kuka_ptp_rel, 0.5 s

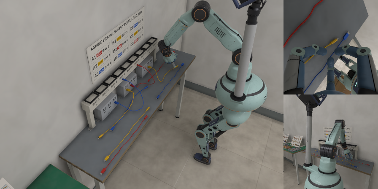R joints -12 39 103 140 -52 27, 440 -25 62, -11 -52 -85, -94 -22 26, 21, tips 0 -19 133, 16 9 133, -16 9 133. Torso joints 278. Base. Camera -125 1416 1178, 37 -62 -69, -86 -51 0

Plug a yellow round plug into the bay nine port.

PTP_REL {A1 1.78, A2 1.74, A3 0.23, A4 -0.12, A5 1.76, A6 1.93}
GRIP(21.1)
